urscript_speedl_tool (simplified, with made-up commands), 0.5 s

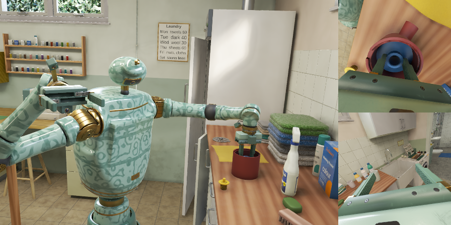R -219 135 672, 64 7 -77, -77 -1 -64, 110. L 379 470 1227, -1 100 0, 98 1 20, 44. Base. Camera 558, 1 22 98, 100 -4 0

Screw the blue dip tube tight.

right: speedl(in_tool([0.000, 0.000, 0.000, 0.00, 0.00, 0.00]), a=5)
right: rq_move(0)
left: speedl(in_tool([0.000, -0.001, 0.001, -0.01, -0.01, 2.01]), a=5)
left: rq_move(167)
set_base([0.000, 0.000, 0.000])
